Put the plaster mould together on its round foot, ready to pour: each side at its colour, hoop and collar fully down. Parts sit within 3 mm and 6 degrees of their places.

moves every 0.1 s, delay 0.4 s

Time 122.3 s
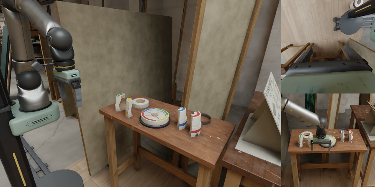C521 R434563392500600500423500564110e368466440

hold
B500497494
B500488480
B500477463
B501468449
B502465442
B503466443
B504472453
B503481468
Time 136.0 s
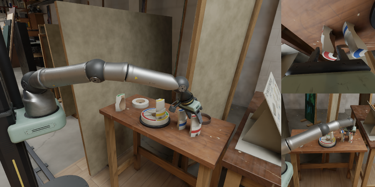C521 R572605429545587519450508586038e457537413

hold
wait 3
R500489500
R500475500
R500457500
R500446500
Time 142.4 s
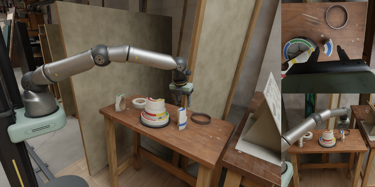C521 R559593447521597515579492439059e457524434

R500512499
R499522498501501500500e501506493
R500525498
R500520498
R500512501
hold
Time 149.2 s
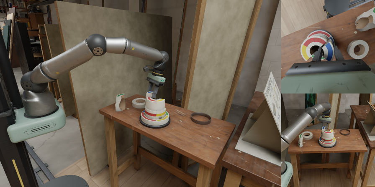C521 R516589472474596490444494583038e452513440

R502525494
hold
hold
R502522494
R502520494
R502519494
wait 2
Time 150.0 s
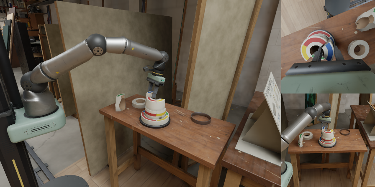C521 R516589472474596489444494583038e452513440

R502520494
R502521494
R502523494
R502525494
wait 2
R502522494
R502520494
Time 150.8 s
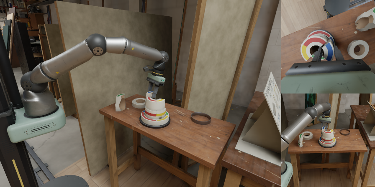C521 R516589472475596489444495583038e452513440

R502519494
hold
hold
R501511496502500500500
R501504498501500500500
R504500498501500502500
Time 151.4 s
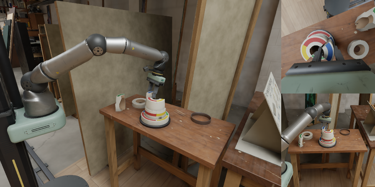C521 R516589472474596490445494583038e452513440

R506499499501499503500
R504498500500500502500
hold
hold
hold
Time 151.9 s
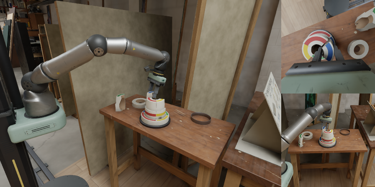C521 R518589471472596491444492583038e453514441

R500505500
R500510499e503506496
R500512499
R499510498
R499507499501501500500
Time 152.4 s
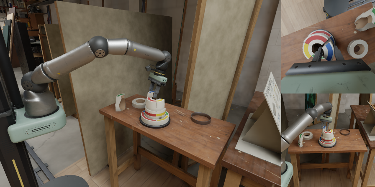C521 R518589471472595490445492583038e454515441

R499505498
R498505499501500499500
R498506499501499498500
R498506499
hold
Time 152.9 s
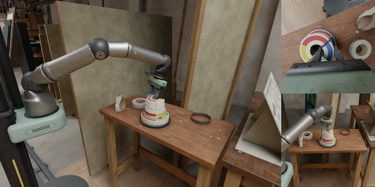C521 R518594470471595492445491583038e454517439

hold
R500502499
R501499499499500501500
R500500499
R500501500
R499503500
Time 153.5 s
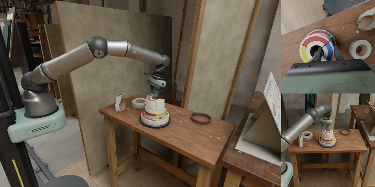C521 R517594470473596492445491583038e453515438

R499504500501500499500
hold
R500500500
hold
hold
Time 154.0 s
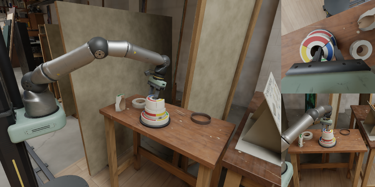C521 R517595470473596491445492583038e454515438

R500500500500500500512
hold
hold
R500501500
R500499500
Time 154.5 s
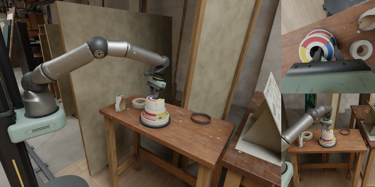C521 R517595470474596492445492583042e453515438

R502489501
R502477502
R489473507501498499500
R473476513502496497503
R459488521503495495500e473459488
R451501528505494494500
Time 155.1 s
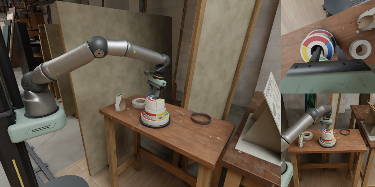C521 R517589471474596492444492583050e453514439

R448506530505493494500
R447507531505492494504
R448507531506493495500
R449507530506493495500e476479501
R455508527505494495500
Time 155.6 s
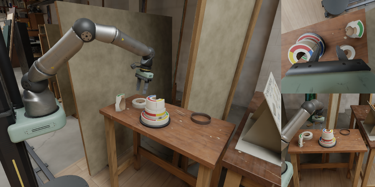C521 R495586483484599496435492576053e438493435

R463509522505495497500
R477513514503496499500
R490516506
R497511502501500500500
hold
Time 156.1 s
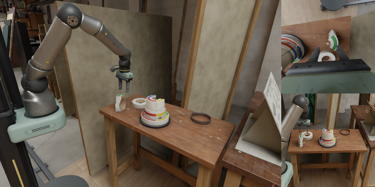C521 R469590498493600504426492566057e426482437

hold
hold
R501510500
R502521500
R502523501
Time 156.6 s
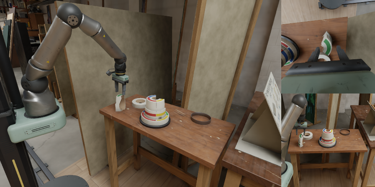C521 R467595499494600506425492565057e427482438

R500519500
R500511500
R500504500
hold
R500500500499500500460
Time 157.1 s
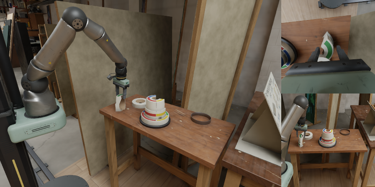C521 R467604499494600506425492565057e431486439

R500500500499500500460
R500500500500500500461
hold
hold
hold
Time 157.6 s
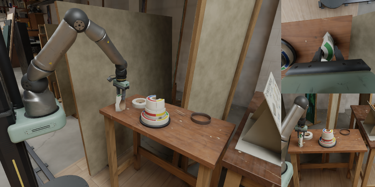C521 R467604499494600505425492565038e432487440

R500488500
R500473500e487489492
R500457500e480484490
R501447500e474480492
R502441500500502500500e471480494
R507441498500505500500e473483496
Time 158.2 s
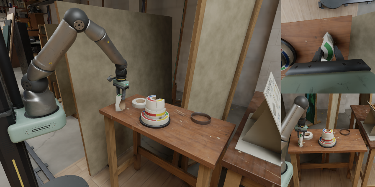C521 R467599499494600505425492565038e429484439

R520445495500513500500e482489498
R533453492500522500500
R545469488500531500500
R553483485500537500500
R557493484500539500500
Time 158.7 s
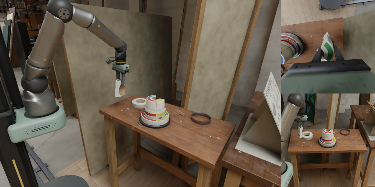C521 R470571499494600505429492570038e416475436

R557498484500539499500
R558500484500539499500e530523506
R558500484500539499500e532527507
R558501483500540499500
R556503483500540499500
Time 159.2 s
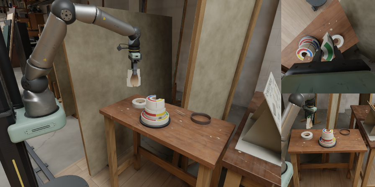C521 R497559491498600508486492599038e426482439

R551512481500539499500
R544524478500536499500
R525538478500527499500
R506548480500517499500
R492547483500508499500
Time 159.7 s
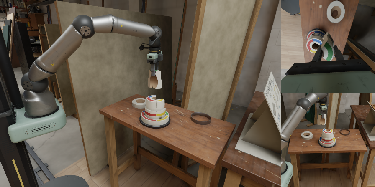C521 R531561481505600506564492576038e444499445

R486542487500502500500e497495485
R487530491
R491519494
R495509498
hold
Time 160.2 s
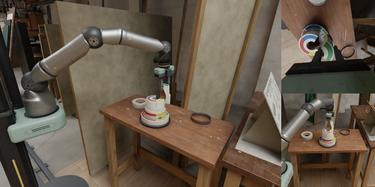C521 R534585471507600504584492554038e447504442

R500499500
hold
R500500500
R498503498
R496507497501500500500
R496508497
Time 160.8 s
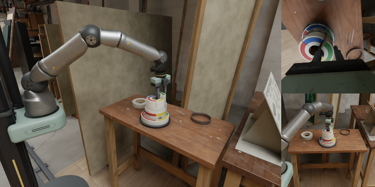C521 R532590469507600504583492555038e446503440

R497507498
R498507499
R499506499
hold
R501500500500500500500
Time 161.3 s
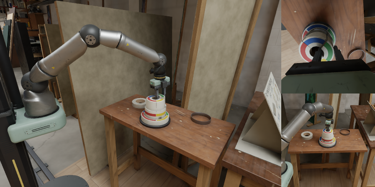C521 R531594468507600505583492555038e446503439

hold
hold
R500500500500500500511
hold
hold
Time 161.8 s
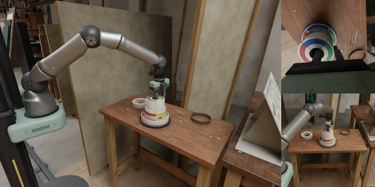C521 R530595468506600505583492555038e447504439

hold
R500498500
R501488500501501500500
R504478500502504501496
R515475498506514504500
R528479496511524507491
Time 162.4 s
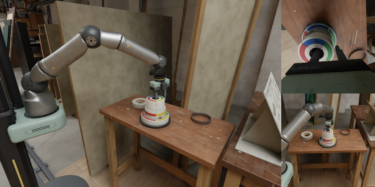C521 R530595468506600505583492555049e447504439

R537490495515531507500
R540499496517534505491
R541504496518534503500
R542505495518534501490
R542505494518534498500
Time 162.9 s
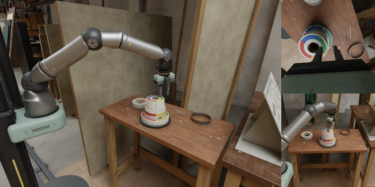C521 R539584467502599516595493529036e453513438

R543507494518534495492
R546510493517535493500
R548518492516534491491
R544530492513531490500
R537541492510526491500
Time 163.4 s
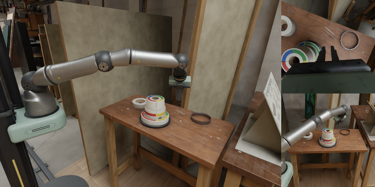C521 R564587464523587544591497458009e460533434

R524546495506517493500
R512544498503508496500
R504533499501503498500
R501524500
R500511500
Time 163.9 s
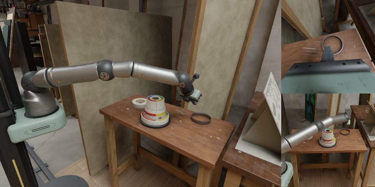C521 R584602461555572542560501420000e462545433

hold
hold
R500501500
R500502500
R499509500
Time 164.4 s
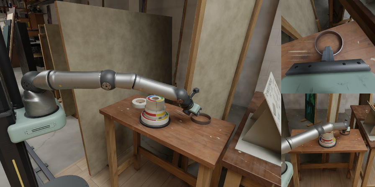C521 R586615460559570541556500417000e463552433

R498516499
R495516495500501500500
R491509491499501501500e498489484
R483503486497500504500e496477483
R475503481495500508500
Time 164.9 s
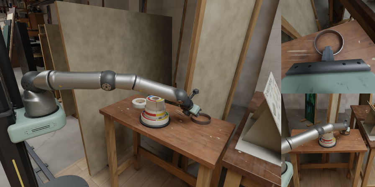C521 R585618460559570540556500417000e463554433

R471503480494500509500
R470502480494500509500
R471502480494500509500
R471501480495500509500
R471502480495500509500
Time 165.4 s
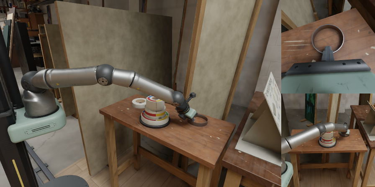C521 R575621452553577535556500417000e461541425

R472501481495500508500
R477501485495500507500
R484501489496500505500
R492500494498499503500
hold
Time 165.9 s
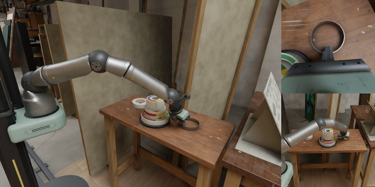C521 R558621440539588526556500417000e456526423

hold
hold
hold
hold
R501500501
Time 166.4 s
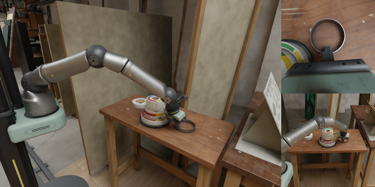C521 R555622438535591524556500417000e455523423

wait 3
R502491501e498497498
R502482502500500500510
R499480501499495502506
R495484502497488504500
R494490503494479506500
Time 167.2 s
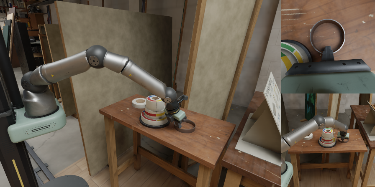C521 R555620438535590524556500417000e455523423

R493496505491472508512
R493500505489468509500
R493499505488467508518
R493498504488467505500
R494499504488468504505
